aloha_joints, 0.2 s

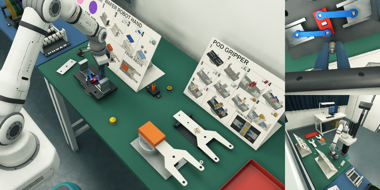R joints -21 44 102 0 35 36, 566 192 81, -2 0 -100, 27 96 -1, 13. Torso joints 605. Base. Camera 24 -737 1142, 42 49 -76, 75 -66 0
[-0.360, 0.764, 1.776, 0.008, 0.617, 0.622, 0.12, 0.605, 0.000, 0.000, 0.000]

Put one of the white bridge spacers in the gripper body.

[-0.359, 0.775, 1.776, 0.008, 0.604, 0.621, 0.00, 0.605, 0.000, 0.000, 0.000]
